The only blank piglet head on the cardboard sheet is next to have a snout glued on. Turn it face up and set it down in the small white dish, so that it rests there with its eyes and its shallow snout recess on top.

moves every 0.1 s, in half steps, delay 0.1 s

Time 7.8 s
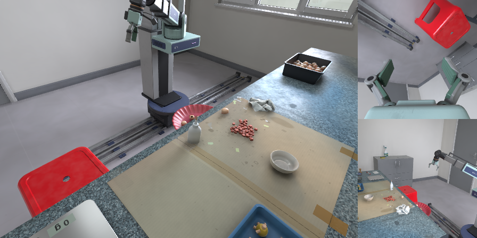C537 R440566499476595479496478403096e460520534

hold
B500497500
B500489500
B500478500
B500466500
B500456500
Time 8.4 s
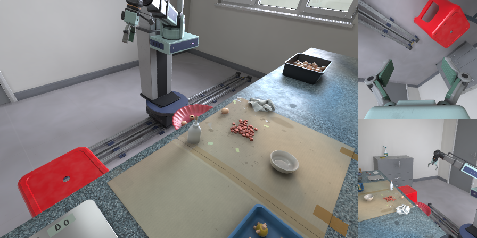C537 R434566494476595479496478403096e454520528

B500448500
B500441500
B500436500
B500434500
B501433500
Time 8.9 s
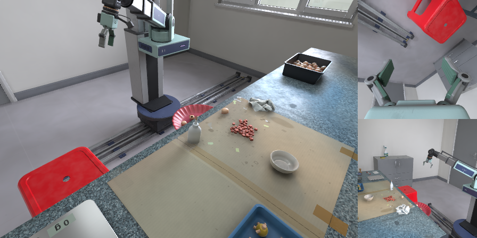C537 R411566471476595479496478403096e431520506

B501434500
B500436500
B500441500
B500448500
B500456500
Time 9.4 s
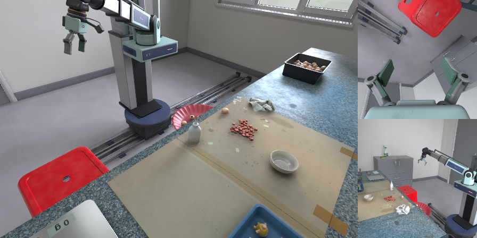C537 R388566448476595479496478403096e407520483

B500466500
B500476500
B500487500
hold
hold
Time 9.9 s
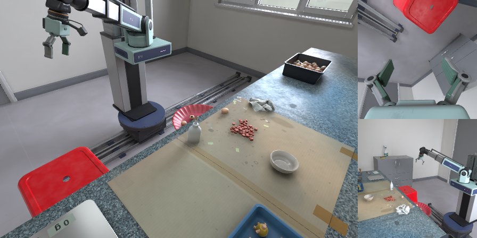C537 R379566440476595479496478403096e399520475

hold
hold
hold
R532504498498496496500
R568508497495492492500
R613514494493486487500
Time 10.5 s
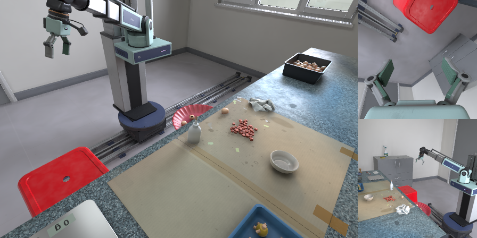C537 R381566440476595479496478403096e400520475

R641518492491482483500
R657522491493480480500
R663524489494480478500
R665524489496478478500
R665526489498480476460
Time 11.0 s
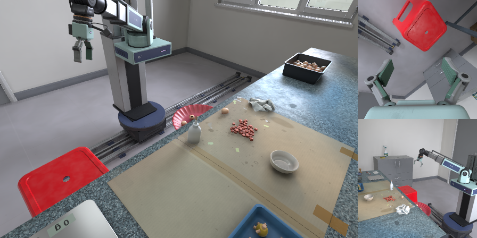C537 R412571438492596472506472404096e421525478

R665526489500480476460
R665528489502480474460
R665532489502480474460
R665532489504482474468
R663534489506482474500
